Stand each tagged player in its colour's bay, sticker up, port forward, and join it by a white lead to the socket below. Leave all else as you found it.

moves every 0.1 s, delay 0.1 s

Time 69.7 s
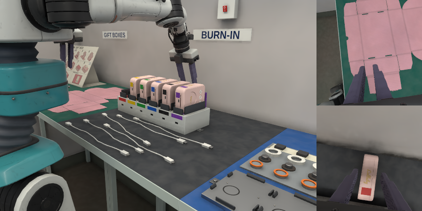C516 R538559534524594524570500429056e507484445 L393538542481595525574496568019e330473527

hold
R501507500500501500500
R501515500
R500520500
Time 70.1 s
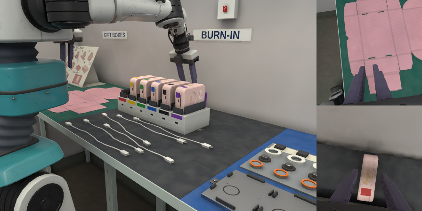C516 R538560534524594524570500428056e507484446 L393538542482595525574496568019e330473527

R501520500
R500520500
R500517500
R500511500
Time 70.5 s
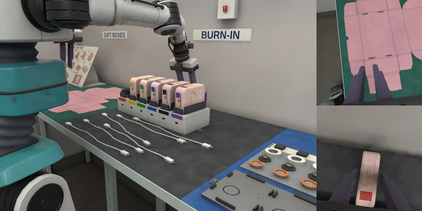C516 R538568534524594524570500428056e506489447 L393538542481595525574496568019e330473527

hold
hold
R500500500500500500478
hold
hold
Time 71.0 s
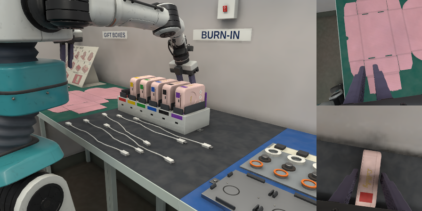C516 R538571534524594524570500428056e505491447 L393538542481595525574496568019e330473527

hold
hold
hold
R500485500
R500469500500500500490
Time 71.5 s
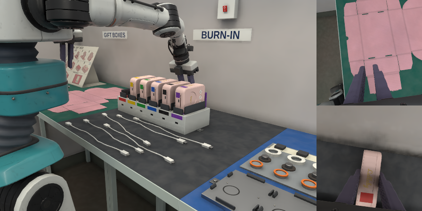C516 R538571534524594524570500428042e505491447 L393538542481595525574496568019e330473527

R500456500
R499451500
R500448500
R498448500499501500500
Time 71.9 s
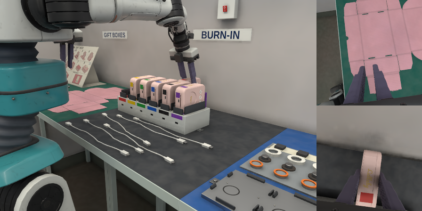C516 R538555534525594524570500428042e507482445 L393538542481595525574496568019e330473527

R492450500
R483453502
R472461503
R462470503
